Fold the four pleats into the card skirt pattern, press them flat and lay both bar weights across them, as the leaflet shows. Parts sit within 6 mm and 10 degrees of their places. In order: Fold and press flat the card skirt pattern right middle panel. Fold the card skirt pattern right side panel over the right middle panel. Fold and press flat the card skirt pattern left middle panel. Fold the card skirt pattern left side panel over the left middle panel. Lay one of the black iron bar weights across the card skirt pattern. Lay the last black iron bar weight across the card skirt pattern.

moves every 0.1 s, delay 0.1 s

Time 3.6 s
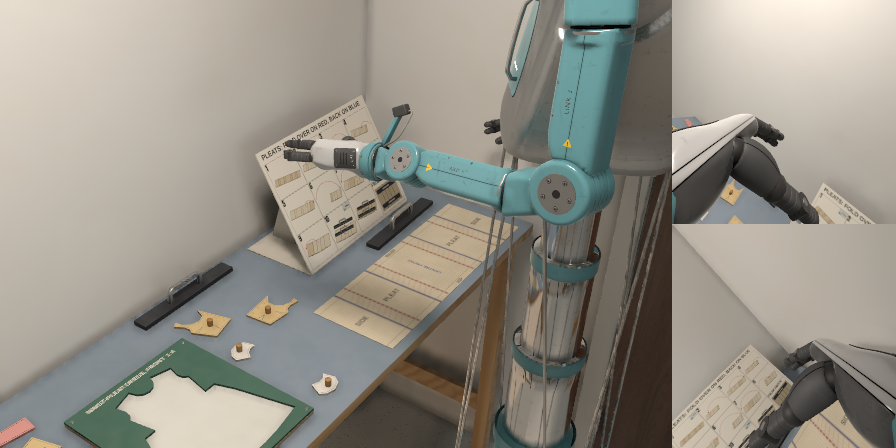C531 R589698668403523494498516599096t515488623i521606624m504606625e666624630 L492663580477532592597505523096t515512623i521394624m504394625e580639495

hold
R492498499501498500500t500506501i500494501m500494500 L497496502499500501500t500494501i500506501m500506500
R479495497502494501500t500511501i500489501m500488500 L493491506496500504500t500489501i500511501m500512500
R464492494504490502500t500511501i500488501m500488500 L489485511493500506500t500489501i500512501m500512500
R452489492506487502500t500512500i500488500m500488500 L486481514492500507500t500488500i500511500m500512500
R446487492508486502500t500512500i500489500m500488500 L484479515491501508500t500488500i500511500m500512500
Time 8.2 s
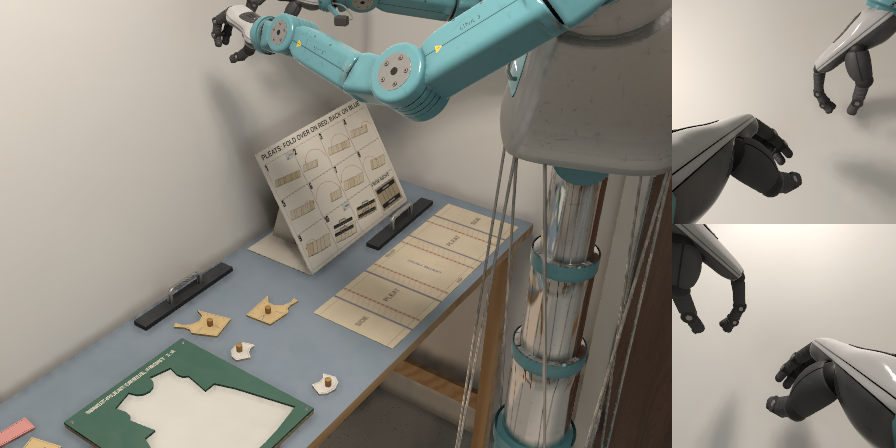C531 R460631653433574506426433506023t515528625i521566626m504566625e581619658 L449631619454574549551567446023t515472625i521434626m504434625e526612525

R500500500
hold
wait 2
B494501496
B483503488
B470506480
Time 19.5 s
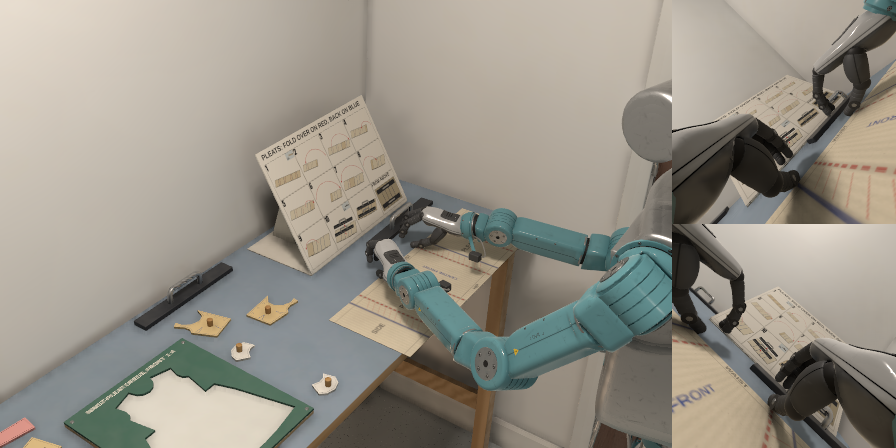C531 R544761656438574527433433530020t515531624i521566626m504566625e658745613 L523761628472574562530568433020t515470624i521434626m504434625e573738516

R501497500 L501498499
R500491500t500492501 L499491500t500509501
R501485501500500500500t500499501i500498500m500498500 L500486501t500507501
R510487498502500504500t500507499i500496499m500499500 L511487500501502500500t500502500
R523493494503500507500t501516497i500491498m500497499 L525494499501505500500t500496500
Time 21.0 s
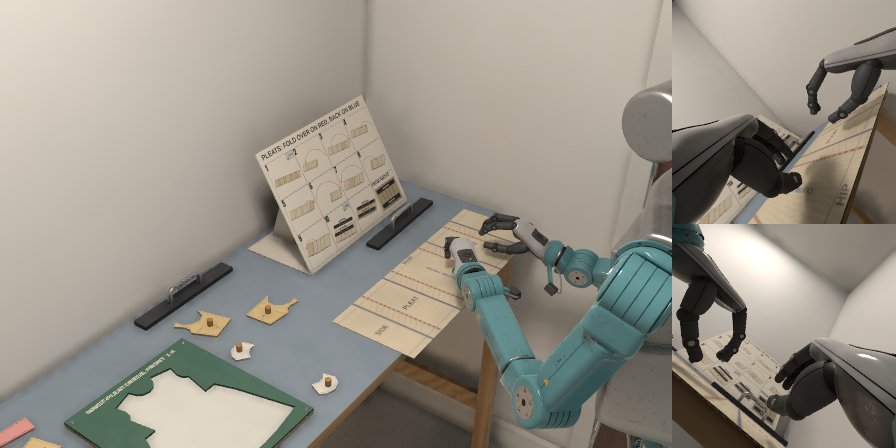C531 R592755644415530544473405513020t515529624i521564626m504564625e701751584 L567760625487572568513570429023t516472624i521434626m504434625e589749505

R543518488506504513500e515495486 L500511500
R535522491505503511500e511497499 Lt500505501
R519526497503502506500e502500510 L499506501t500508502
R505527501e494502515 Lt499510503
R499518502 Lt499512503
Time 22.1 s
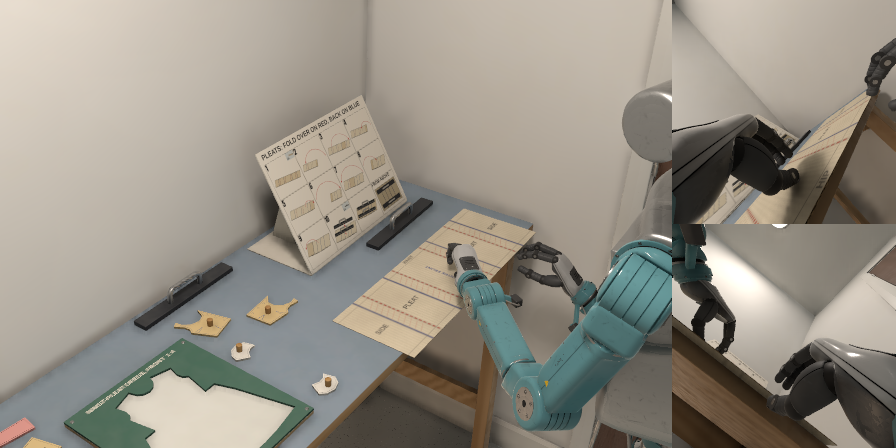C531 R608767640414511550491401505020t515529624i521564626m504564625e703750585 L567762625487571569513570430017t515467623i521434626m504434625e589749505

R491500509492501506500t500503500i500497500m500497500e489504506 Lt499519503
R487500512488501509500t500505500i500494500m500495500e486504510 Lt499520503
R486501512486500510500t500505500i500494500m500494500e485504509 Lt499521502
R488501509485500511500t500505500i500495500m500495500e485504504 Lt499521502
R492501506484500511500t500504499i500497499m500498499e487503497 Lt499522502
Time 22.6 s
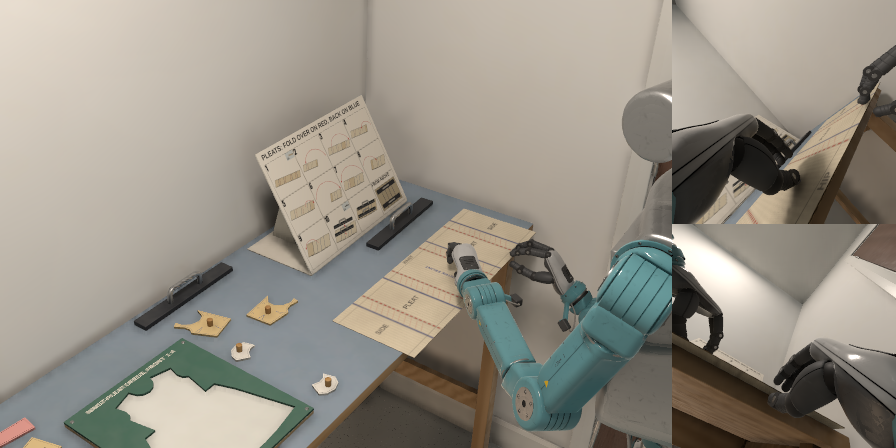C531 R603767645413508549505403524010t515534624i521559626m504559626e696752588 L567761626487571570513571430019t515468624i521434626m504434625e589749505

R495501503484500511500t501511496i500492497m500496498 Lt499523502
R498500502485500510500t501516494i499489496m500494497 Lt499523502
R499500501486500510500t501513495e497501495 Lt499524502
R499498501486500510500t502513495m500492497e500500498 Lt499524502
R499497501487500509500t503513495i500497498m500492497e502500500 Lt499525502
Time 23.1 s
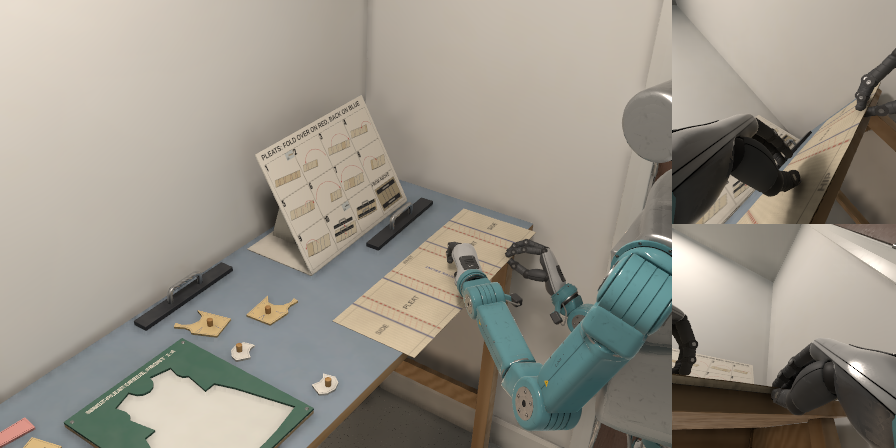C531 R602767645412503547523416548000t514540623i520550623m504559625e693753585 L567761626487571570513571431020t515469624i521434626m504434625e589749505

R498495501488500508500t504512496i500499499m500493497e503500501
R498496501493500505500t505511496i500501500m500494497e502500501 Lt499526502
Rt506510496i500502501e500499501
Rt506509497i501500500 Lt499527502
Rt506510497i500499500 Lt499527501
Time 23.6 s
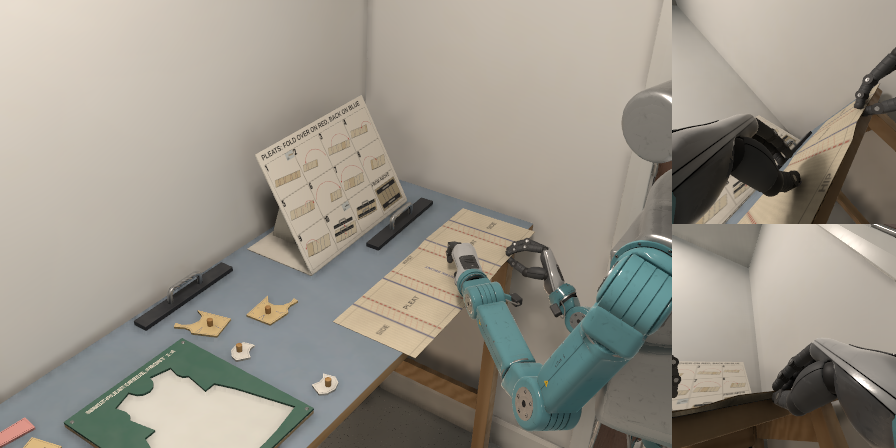C531 R601765645412501547530425559002t512538623i520550623m504560625e694753586 L567761626487570570513571431021t515470624i521434626m504434625e589749505

R499499500t507513496i500497499
R497496499499500500500 Lt500527501
R496493497i500499499e503500501
R495490496502500498500t508512496e505499504 Lt500527501
R494488495506500495500t509514495i500498499m501490497e506499506 Lt500527501
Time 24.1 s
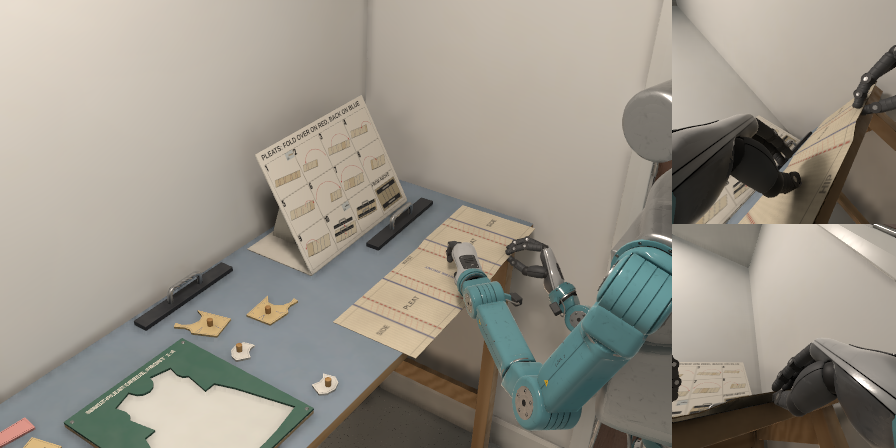C531 R601763645412502547530425559001t511539623i521548622m504562626e695752586 L567761626487570570513571431022t515471624i521434626m504434625e589749505

R493486493510500493500t511524489i499491496m501486494
R492486492512499491500t511529485i499488494m501483493
R491486490513499490500t512529485m500482492
R490487489514499489500 Lt501525502
R489491487515499488500i500488494 Lt502525502
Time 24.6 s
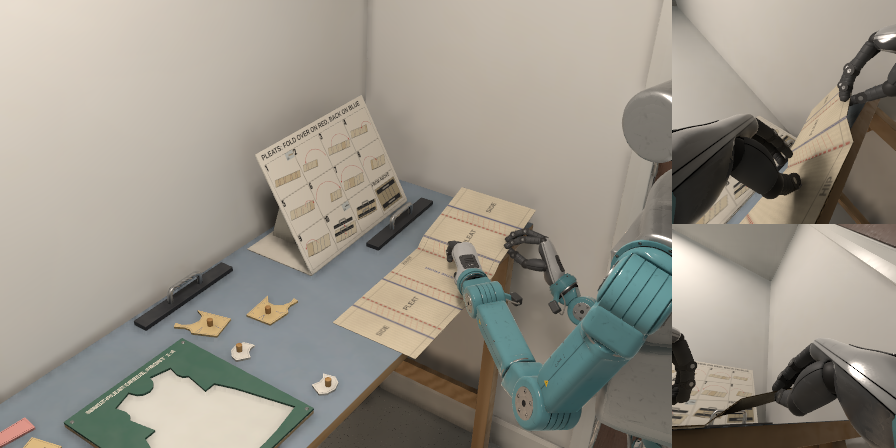C531 R598756641413505548518411542000t510541622i519546621m504561626e699752588 L567760626487570570513571431023t514473624i521434626m504434625e589749505

R489495487515500488500t514528486 Lt502524502
R489501487515500489500 Lt502524501
R490506488514500490500i500487492m502487493
R491511490512499491500
R491514492510499492500t513528485i499485491m501490495 Lt503524501
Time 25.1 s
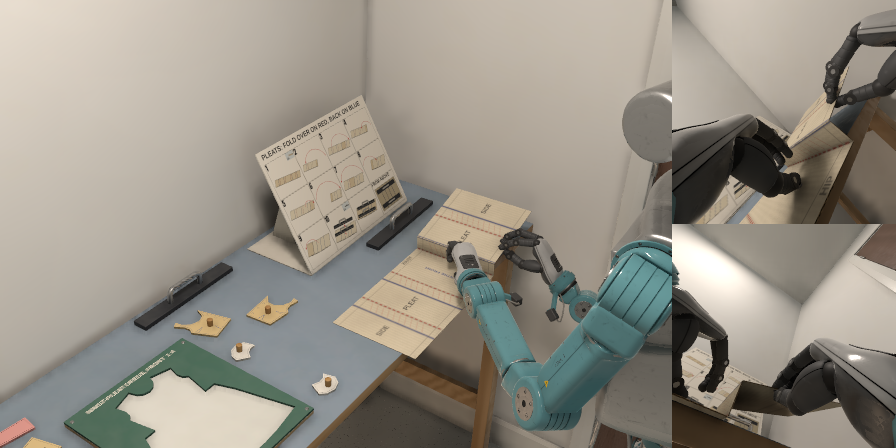C531 R594755635414508550500401517000t512541622i520549622m504555624e699751590 L567760626487570570513571431023t514472624i521434626m504434625e589749505

R493515493508500493500
R494515495506500495500i499482490m500494497
R495514496504500497500 Lt503524502
R496514497t507522490i498485492m500497498
R496514499t502508498i499494498m500499500 Lt503523502
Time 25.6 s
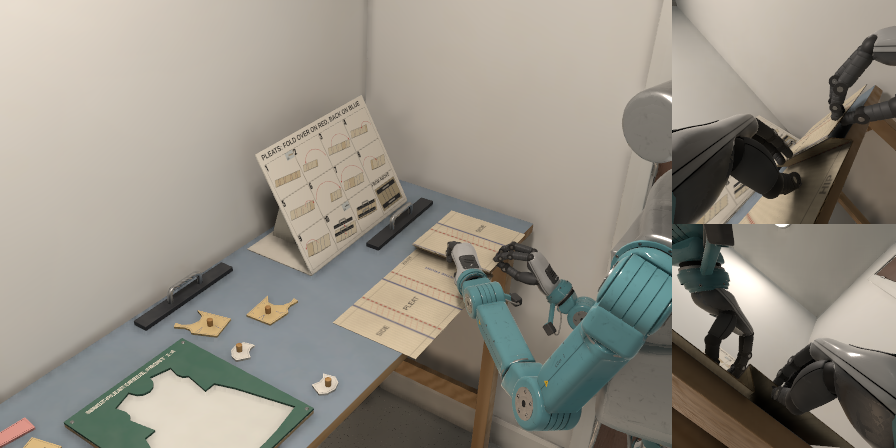C531 R592762632414509551492400505000t516541623i521551623m505552622e697752591 L567761626487570570513571431022t515472624i521434626m504434625e589749505

R497514500t499500500i501500500m500501501
R497511500t500499500i501500500m500503501
R497509500t499498499i501500499m500504500
R495508497i501499499m500504500
R493507494t500496500i501500499m500504500 Lt503523502
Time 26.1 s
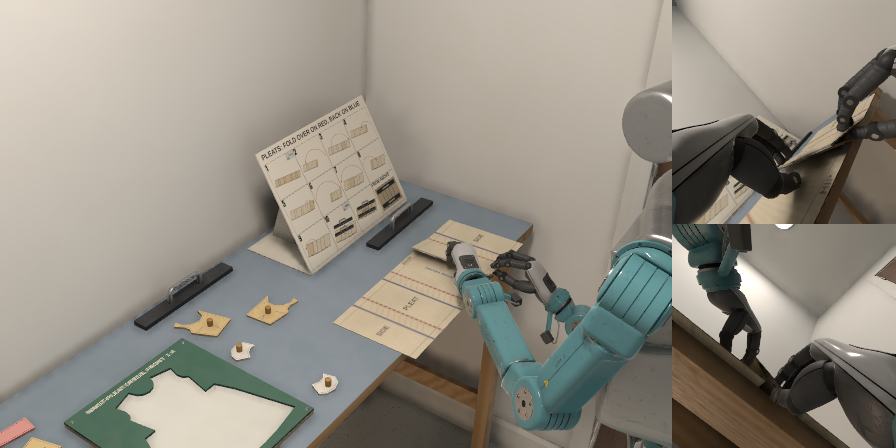C531 R591766631414509551492400505002t515539623i522556624m505555623e694753590 L567761626487570570513571431022t515472624i521434626m504434625e588749505

R491506489t500497500
R490504487t500498502i498503501m500501502 Lt504522502
R492503489t500500502i498503501
R495502494t500502502m500504502
R497503498t500504500
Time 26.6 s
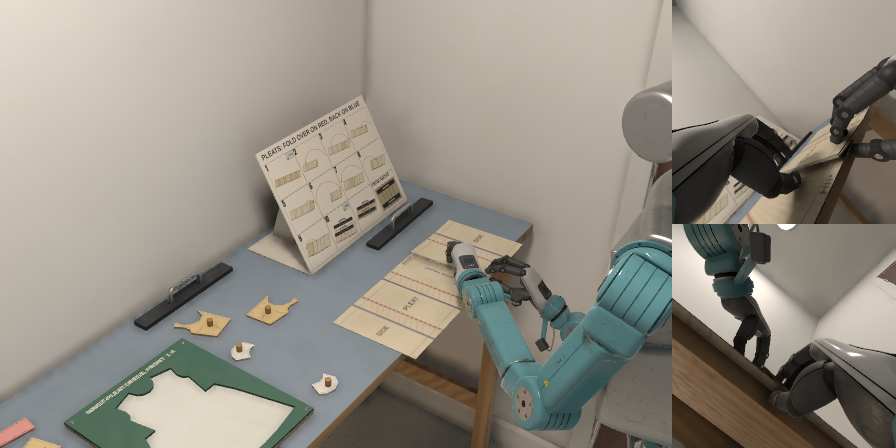C531 R587767626415510551492400505010t515535624i521561625m504560625e691753588 L567761626487570570513571431022t515472624i521434626m504434625e588749505

R498503499500500499500t500506500
R499504500t500506500
Rt500502500m500499500
Rt501507497i500493498m500495498 Lt503521503
Rt503518491i499485495m500491496
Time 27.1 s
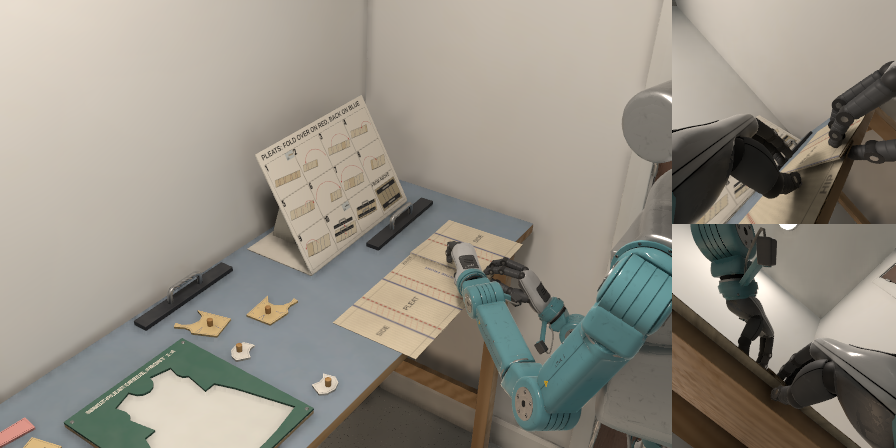C531 R587768626415510551491401505006t515542625i521563626m504563626e691753588 L567761626487570570513571431022t515472624i521434626m504434625e588749505

Rt504528485i499478491m500488495
R500502500t504527484i499478490m500488495
Lt503522501
Ri498479491m501488495
hold
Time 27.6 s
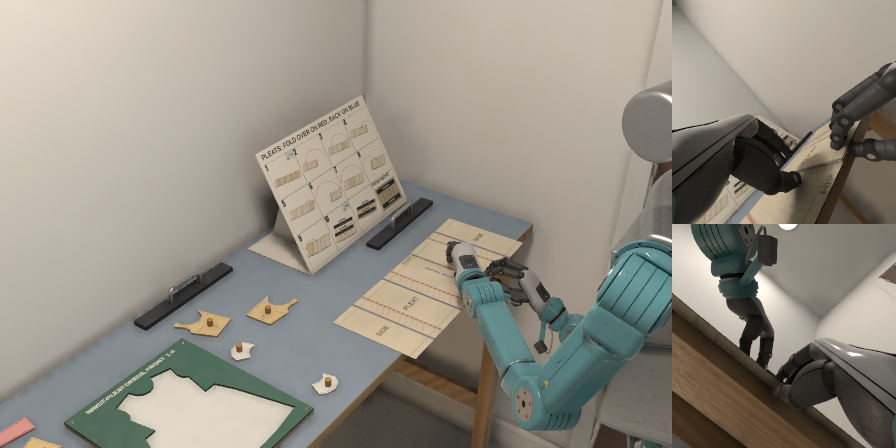C531 R587768626415510551491400505000t516546622i521560625m504560625e690753588 L567761625487571570513571431022t515471624i521434626m504434625e588749505

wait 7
Lt503523502
hold
hold
Lt502523501
Rt504526485i502478490
hold
hold
Rt502517492i500486495m500492497
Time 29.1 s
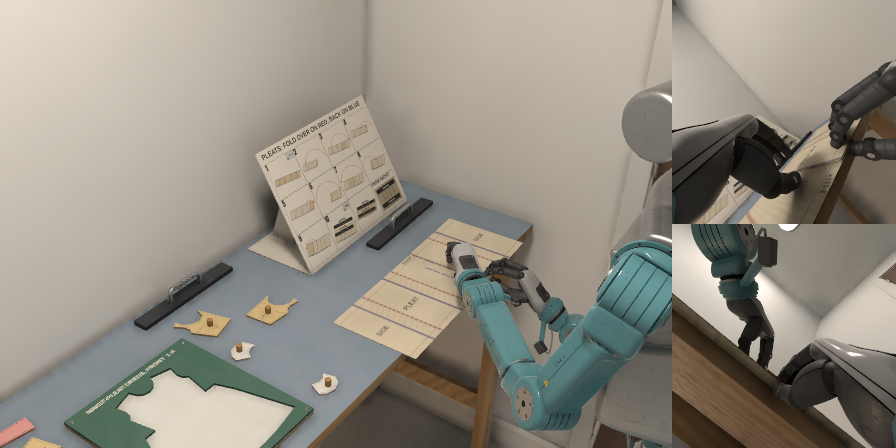C531 R587768626415510551492400505000t515546622i521560625m505560625e690753588 L567761626487571570513571431022t515471623i521434626m504434625e588749505

R501501500t500504498i499497499m500498499
R501500500t500499500i499501500m500501500
R500499501t500499500i499501500m500501500
R500498500t500499500i499502500m500502500 Lt502522503
R498498497t500499500i499502500m500503500
R496499494t500499499
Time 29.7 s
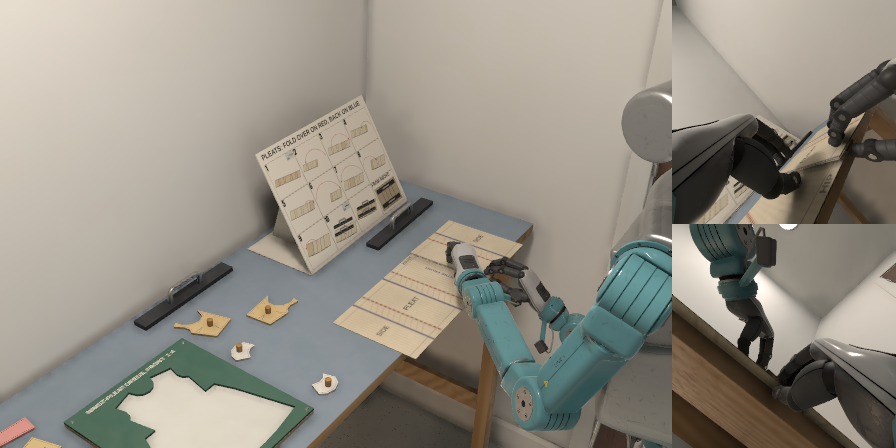C531 R587768625415510551491401505006t515542623i519563625m504563625e691753587 L567761626487570570513571431022t515472624i521434626m504434625e588749505

R493500491500499500500i500501499
R493500491t501504499i502495499m500497499
R495501494t503517494i502486496m500491497
R497501497t505528486i501479492m500487495
R498501498t505529485i500482492m500488495
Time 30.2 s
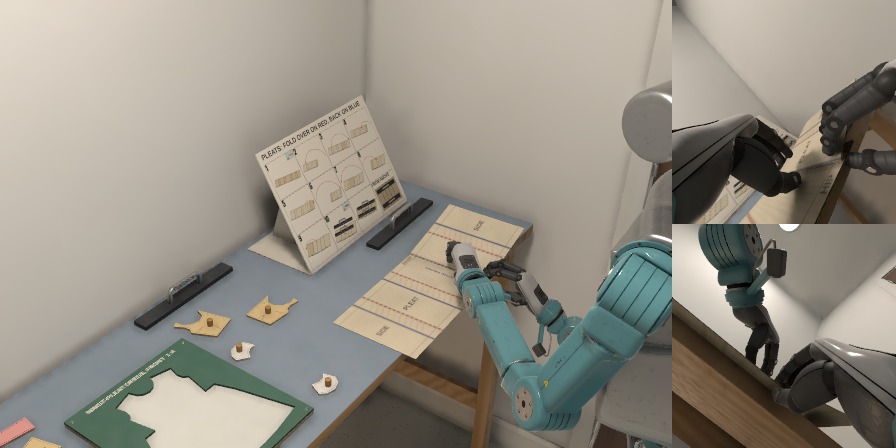C531 R584768622414511551491401505001t514544622i521559624m504561624e689754585 L567760625487571570513571431022t515471624i521434626m504434625e588749505

R498501498i499483492m500493497 Lt503521501
R498503498
R498505498i498482492
R499508499t506527485m501493497
R499509499
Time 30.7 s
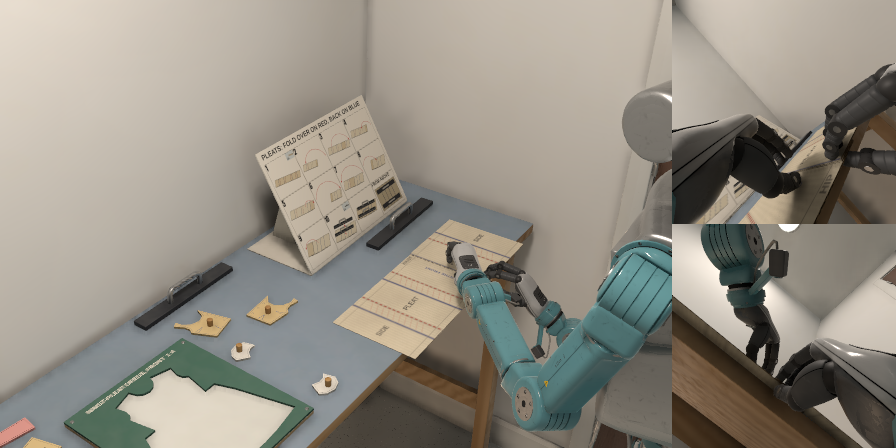C531 R584768622414509551492400505000t514546622i521559624m504560624e688754586 L567761625487571570513571431022t515471623i521434626m504434625e588749505

Rt506524486i499479491m501491496 Lt502521502
hold
hold
R498507498
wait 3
Rt505522488i498477490m500489496
hold
hold
Lt502521503
hold
hold
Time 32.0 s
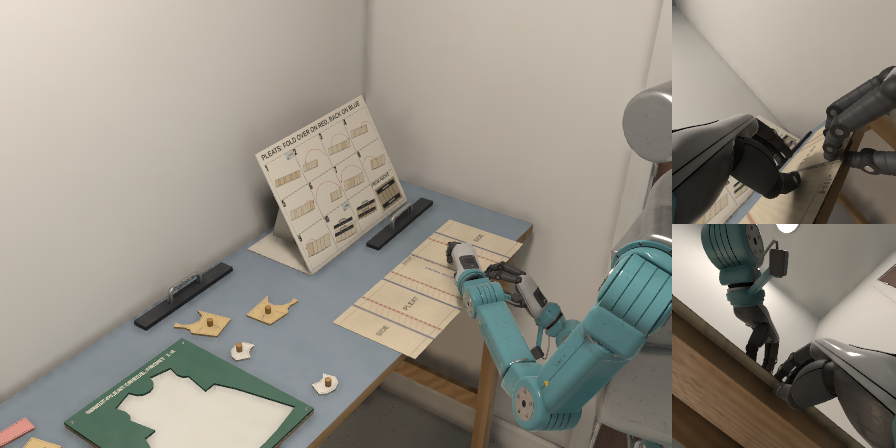C531 R584768622414508551493400505000t515547622i524561625m504561624e688754586 L567761625487571570513571431022t515471624i521434626m504434625e588749505

hold
Rt504518491i497482493m500492497
R498504498t501506497i498494498m500497499
R498500498t500499500i500501500m500501500
R498498498t500499500m500501500
R498496499t501499500i501502500m500502500 Lt501521501
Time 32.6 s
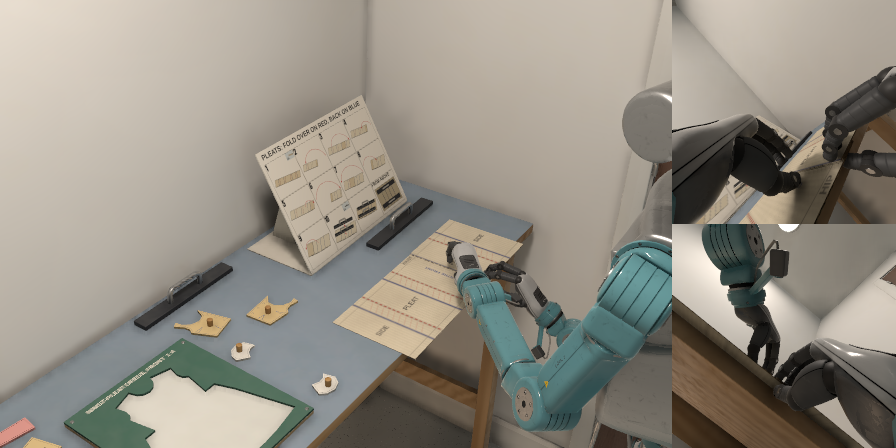C531 R584768621414510550491401505003t514544622i524562625m504562625e689754585 L567761625487571570513571431022t515471624i521434626m504434625e589749505

R501495498t501499500i501502500m500503500
R504495497t501498499i501504500m500504500
R510496494t502500498m500501500
R517498492t502503498i500501500m500498500
R524500496t502505498i500498500m500497500
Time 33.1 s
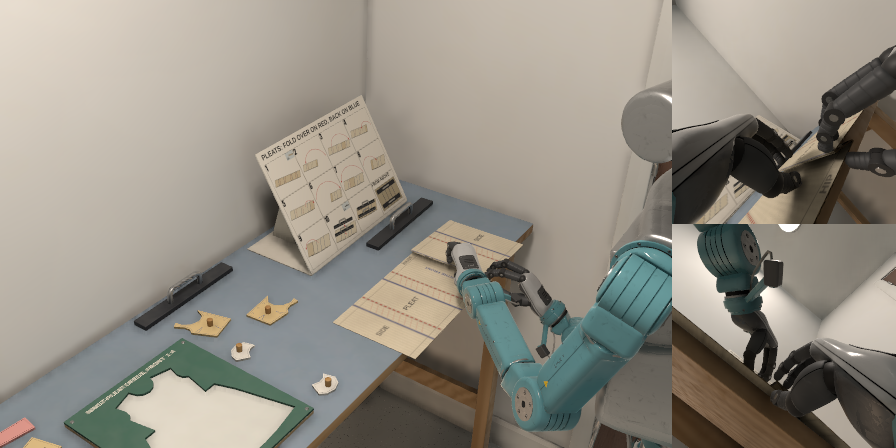C531 R588766619414510550491401505010t515540622i525566625m504565625e694753583 L567761625487571570513571431022t515471624i521434626m504434625e589749505

R526502505t500497500i499498500e523494505 L500509500
R527502520500502500500t500491502i498498500m500500501e520494510 L500501500
R527501533500505500500t499490503i497500501e516495512 L500491500
R526501539500506500500 L500481499
R526501539500505500500t500496501 L500474500t500511501
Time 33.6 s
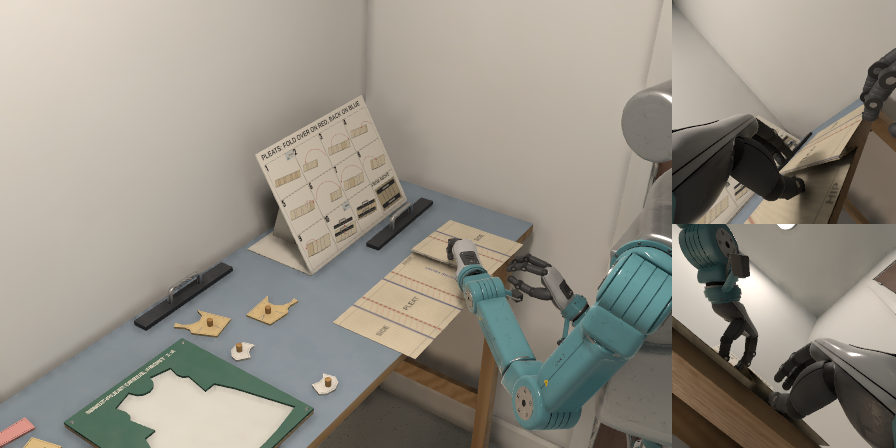C531 R602766630417511555491401506017t515532624i522564626m504564626e704750588 L567757625488572568513569429039t516488626i521434626m504434625e589749505

R526501539500505500500 L504476507500501500500t499494501
R526501538500505500500 L510484515500503500500t499484499
R522501534500505500500t500499500 L514495520500504500500t500484499e490492515
R517501526500504500500 L515503521500504500500t500489498e486491514
R509500515 L511513515500503500500e491493509
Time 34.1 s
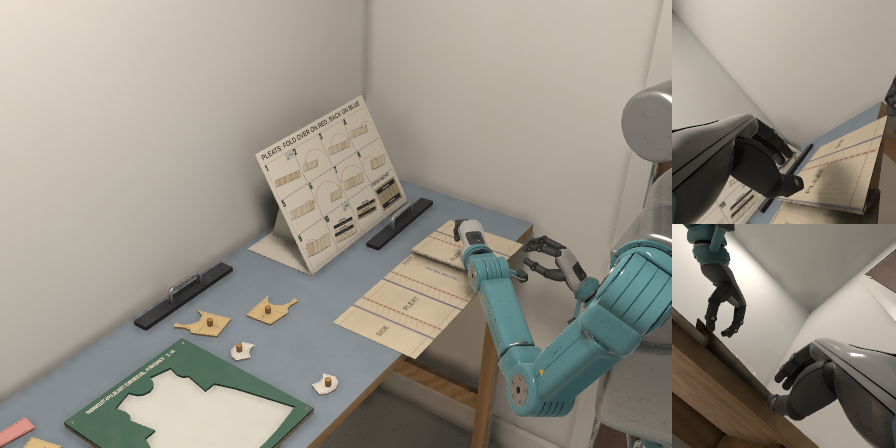C531 R615767649421511561491401506019t515530624i521564626m504564626e709748594 L572750633491572569510569429025t515474625i521434626m504434625e586746512

L506519508e495497503
L502522502e496499499
L500522500
L500518500
L500515500
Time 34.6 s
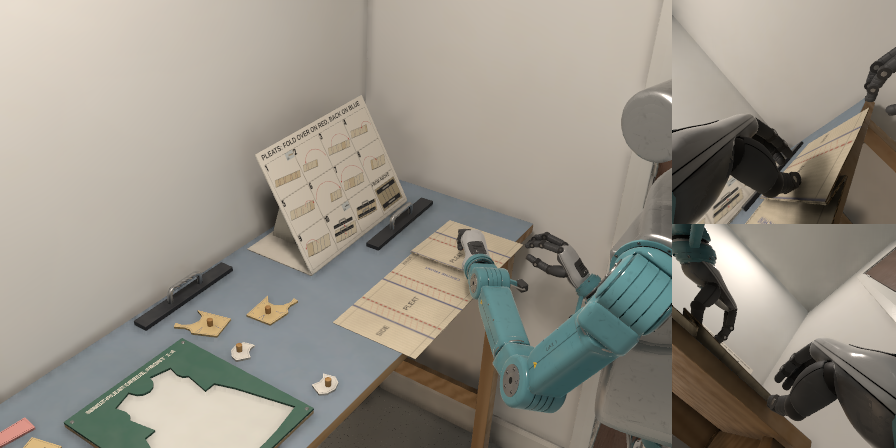C531 R615766650422511561491401506019t515530624i521564626m504564626e709747595 L574760635492572569509570429021t515470624i521434626m504434625e585745513

L500510500
Lt500505502
L500506500t500508502
Lt500510503
Lt500511503
Lt500513503
R497501502498501502500 Lt500514503
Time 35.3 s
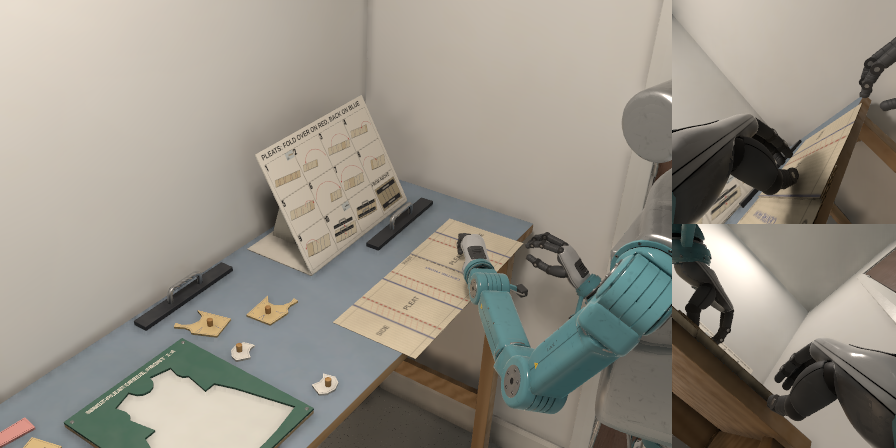C531 R615766650422511561491401506019t515530624i521564626m504564626e709747595 L574761635492571570509570429016t515466623i521434626m504434625e585746513

R493501506494501505500 Lt500515503
R489500509490500507500t500504501i500494500m500494500 Lt500516503
R487500511486500509500t500504501 Lt500517502
R488500510485500511500t500505500i500494500m500494500 Lt500518502
R490501508484500511500t500505499i500496499m500498499 Lt501519502
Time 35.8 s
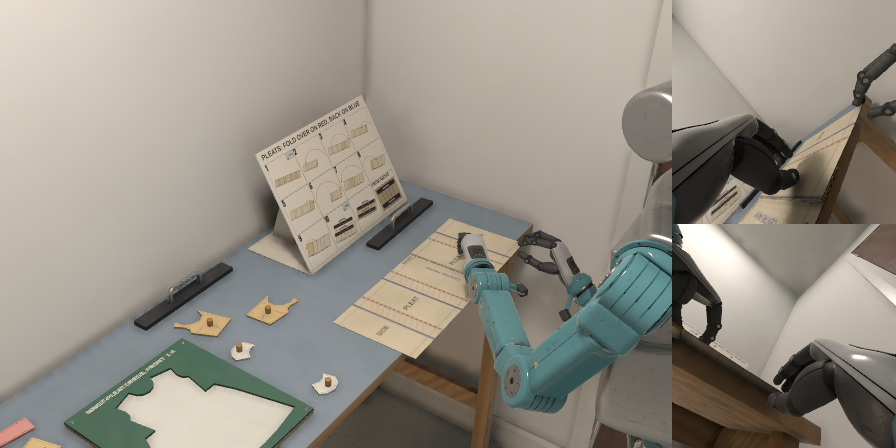C531 R610766654421511560505403525010t515533625i521559626m504558626e702750594 L574761635492571570509570429018t515467623i521434626m504434625e585745513

R493500505484500511500t501511496i499492497m500496498 Lt501520502
R497499503485500511500t500502500i500499500m500499500
R499499501485500510500 Lt500521503
R499498501486500510500t501501500i500501501m500499500
R499497500486500509500t502508497i499496498m500497498 Lt501522503
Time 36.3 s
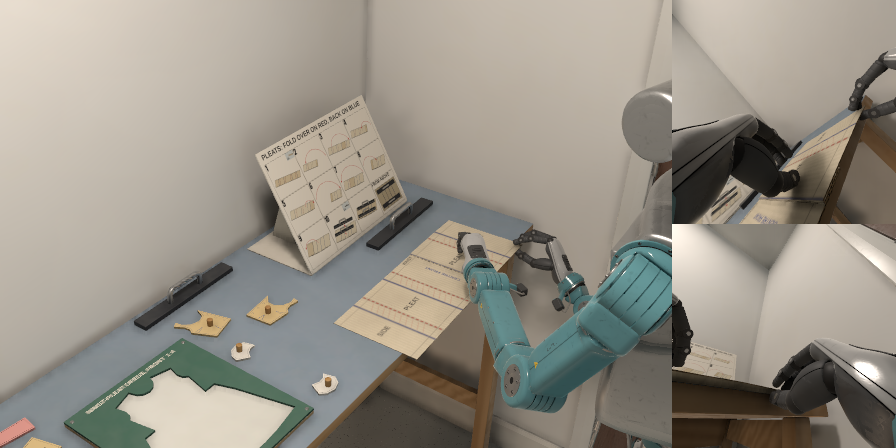C531 R608766655418511557523417550006t514536625i521556625m504558626e699751589 L574760635492571570508571430020t515469624i521434626m504434625e585745513

R499495500488500509500 Lt501522502
R499495500491500507500t503506498i500499499m500498499 Lt501522502
R499497500m500496499 Lt501523502
Rt505510497i500499500m500495498
Rt506512496i500497499 Lt501524502
